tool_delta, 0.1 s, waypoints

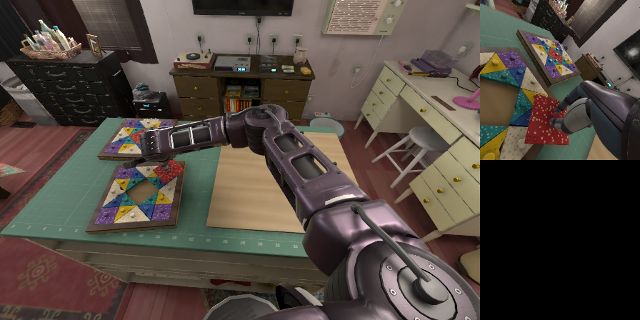R -246 483 411, 0 100 0, -36 0 93, 3, tips 12 26 105, 13 47 106, 5 37 57, -8 34 51, -18 34 46. Base. Head -28 48. Camera 1419, 0 74 67, 100 0 0

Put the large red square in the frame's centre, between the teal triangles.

R532494502500500502497t501507498i501494498m500500501r500500500l500500500 B500500500
